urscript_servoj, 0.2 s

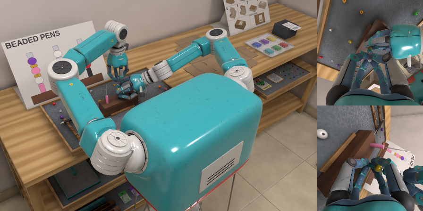R joints 81 56 -83 126 30 -36 109, 462 -27 101, 49 69 -54, 80 -10 60, 11, tips 0 -12 122, 12 0 123, 0 12 123, -12 0 123. L joints 104 21 -69 74 -81 97 -28, 463 -25 178, -1 -1 -100, -24 -97 1, 7, tips 0 10 123, 11 0 123, 0 -10 123, -9 0 123. Torso joints 336. Base. Camera -418 564 930, 56 -52 -65, -65 -76 6
servoj([1.4099, 0.9726, -1.4501, 2.1990, 0.5321, -0.6323, 1.8998]) # right
rq_move(232) # right
set_thumb([0.000, -0.012, 0.122]) # right
set_index([0.012, 0.000, 0.123]) # right
set_middle([0.000, 0.012, 0.123]) # right
set_ring([-0.012, 0.000, 0.123]) # right
servoj([1.8110, 0.3711, -1.1959, 1.2955, -1.4135, 1.6905, -0.4942]) # left
rq_move(241) # left
set_thumb([0.000, 0.010, 0.123]) # left
set_index([0.011, 0.000, 0.123]) # left
set_middle([0.000, -0.010, 0.123]) # left
set_ring([-0.009, 0.000, 0.123]) # left
set_torso([0.336])
set_base([0.000, 0.000, 0.0000])

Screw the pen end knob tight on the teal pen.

servoj([1.4072, 0.9718, -1.4489, 2.1994, 0.5290, -0.6317, 1.9009]) # right
rq_move(255) # right
set_thumb([0.000, -0.008, 0.120]) # right
set_index([0.004, -0.001, 0.119]) # right
set_middle([-0.002, 0.003, 0.119]) # right
set_ring([-0.002, -0.001, 0.118]) # right
servoj([1.7985, 0.3704, -1.1755, 1.3010, -1.4297, 1.6993, -0.9442]) # left
rq_move(255) # left
set_thumb([0.000, 0.003, 0.119]) # left
set_index([-0.001, 0.000, 0.117]) # left
set_middle([0.001, 0.001, 0.117]) # left
set_ring([0.002, 0.000, 0.117]) # left
set_base([0.000, 0.000, -0.0003])
